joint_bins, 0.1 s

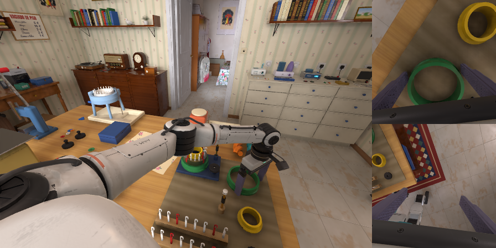R joints 129 46 -101 93 -62 106 -132, 432 -251 384, 0 0 -100, 0 -100 0, 128. L joints 76 16 -85 49 79 -82 -71, 603 163 30, 0 0 -100, -97 24 0, 128. Torso joints 383. Base. Head 46 32. Camera 133 64 575, 59 61 -52, 72 -70 0

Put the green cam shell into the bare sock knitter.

128 128 128 128 128 128 128 255 128 128 128 128 128 128 128 240 128 128 128 128 128 128
